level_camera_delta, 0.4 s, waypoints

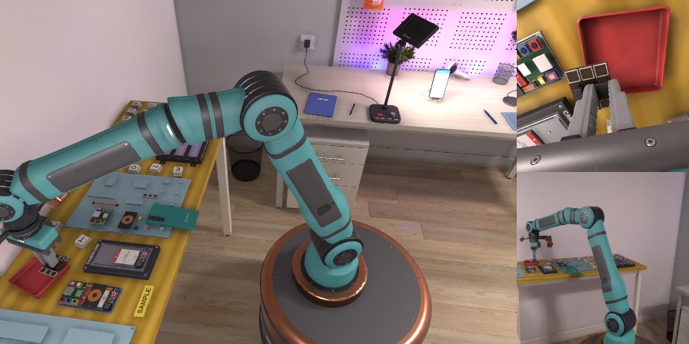R -505 756 512, 0 100 1, -95 0 32, 14. Camera 809, 0 67 74, 100 0 0

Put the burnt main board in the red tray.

R483510494499510501497
